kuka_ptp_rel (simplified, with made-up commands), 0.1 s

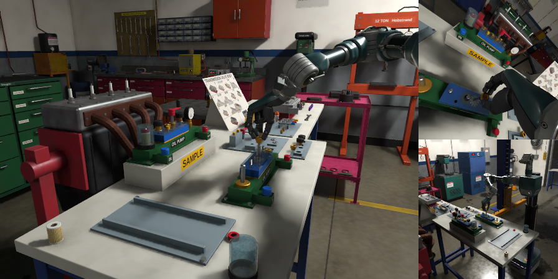R joints 100 66 -111 125 -132 68 -100, 505 -218 142, 1 -1 -100, 99 -17 1, 15, tips 15 31 125, 24 60 125, 6 62 125, -10 41 60, -21 40 55. Torso joints 725. Base. Camera 268 651 392, 41 -87 -28, -91 -42 -1

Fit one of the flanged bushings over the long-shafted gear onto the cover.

PTP_REL {A1 -0.59, A2 -0.09, A3 -0.19, A4 0.06, A5 -0.78, A6 -0.20, A7 0.54}
GRIP(0.6)
